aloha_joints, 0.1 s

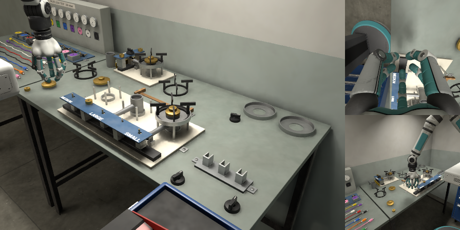R joints -35 32 122 -1 26 82, 418 245 122, 0 -1 -100, 68 -73 1, 36, tips 0 -26 147, 25 -8 147, 15 21 147, -15 21 147, -25 -8 147. Torso joints 787. Base. Camera -88 -809 589, 65 56 -51, 66 -75 0
[-0.602, 0.561, 2.127, -0.015, 0.459, 1.439, 0.23, 0.000, -0.026, 0.147, 0.025, -0.008, 0.147, 0.015, 0.021, 0.147, -0.015, 0.021, 0.147, -0.025, -0.008, 0.147, 0.787, 0.000, 0.000, 0.000]

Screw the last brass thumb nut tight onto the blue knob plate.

[-0.712, 0.634, 2.017, 0.005, 0.487, 1.144, 0.23, 0.000, -0.026, 0.147, 0.025, -0.008, 0.147, 0.015, 0.021, 0.147, -0.015, 0.020, 0.147, -0.024, -0.008, 0.147, 0.787, 0.000, 0.000, 0.000]
